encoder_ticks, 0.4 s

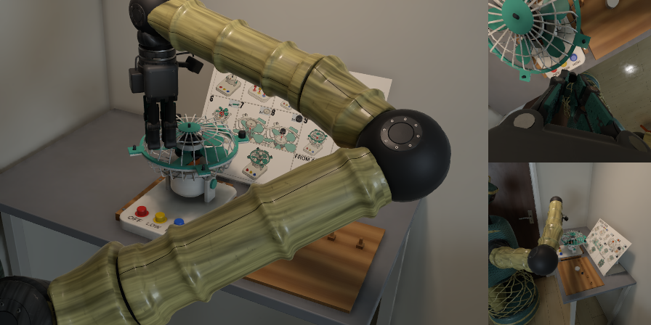R joints 136 57 77 124 -55 -98 -57, 507 -218 1047, 0 -1 -100, -84 -55 1, 15. Torso joints 429. Camera -397 -619 1543, 84 23 -49, 28 -96 4
3594,2698,2919,3463,1417,934,1404,15,429

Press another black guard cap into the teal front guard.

3558,2572,2927,3391,1417,988,1432,7,428
